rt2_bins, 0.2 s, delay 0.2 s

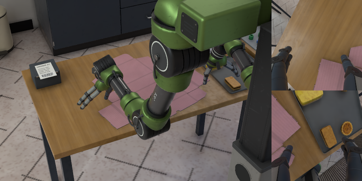R 507 -326 860, 2 -35 -94, -43 -85 31, 126, tips 0 -75 146, 12 74 147, -12 74 147. L 648 238 860, 29 39 -87, 29 -90 -31, 126, tips 0 75 145, 12 -74 147, -12 -74 147. Base. Camera -666 764 2009, 69 -38 -62, -49 -87 -1

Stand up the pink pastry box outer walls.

0 128 128 122 128 128 128 0 128 128 128 128 128 128 128 128 128 128 128 121 128 128 128 0 128 128 128 128 128 128 128 128 128 128 128 128
